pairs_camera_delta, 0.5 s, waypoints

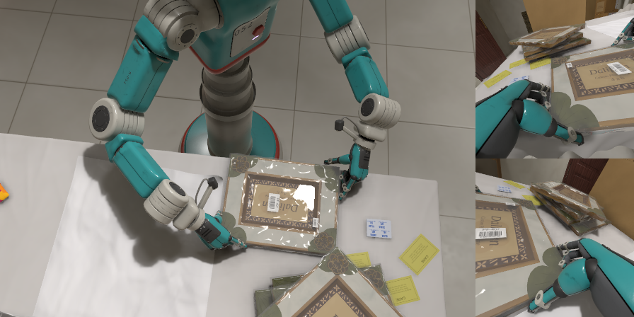R -8 139 851, 45 7 89, 55 76 -34, 52, tips 4 -13 79, 9 70 82, 4 29 49, -7 26 44, -14 26 40. L 195 43 892, -62 45 64, -23 -89 40, 49, tips 10 8 81, 7 -72 80, 4 -29 50, -7 -26 44, -14 -25 40. Camera 849, 0 -39 -92

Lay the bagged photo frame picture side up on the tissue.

R: position x=+1 y=-7 z=-15 rotation rx=-0.1 ry=+0.1 rz=+0.2 grip=-15 thumb thumb_x=+13 thumb_y=+11 thumb_z=+4 index index_x=+0 index_y=+0 index_z=+1 middle middle_x=+0 middle_y=+0 middle_z=+0 ring ring_x=+1 ring_y=+0 ring_z=+0 little little_x=+0 little_y=-1 little_z=+1 | L: position x=-2 y=-7 z=-15 rotation rx=+0.1 ry=+0.1 rz=+0.4 grip=-4 thumb thumb_x=+0 thumb_y=-1 thumb_z=+0 index index_x=+8 index_y=+7 index_z=+3 middle middle_x=+0 middle_y=+0 middle_z=+0 ring ring_x=+0 ring_y=+0 ring_z=+0 little little_x=+0 little_y=+0 little_z=+0
